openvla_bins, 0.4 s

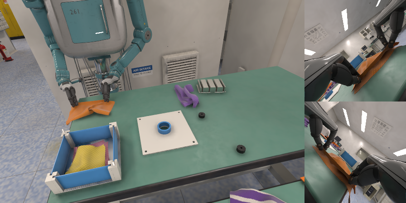R -397 12 867, 37 93 -4, 31 -17 -94, 0, tips 16 38 126, 23 48 125, 4 48 126. L -242 -11 881, -2 100 -8, 15 8 99, 0, tips 13 -39 125, 17 -50 125, 4 -48 126. Base. Camera 503, -8 -81 -57

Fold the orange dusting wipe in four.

128 127 129 128 128 128 0 128 128 128 128 128 128 128 128 128 127 127 130 128 128 128 0 128 128 128 128 128 128 128 128 128 128 128 128
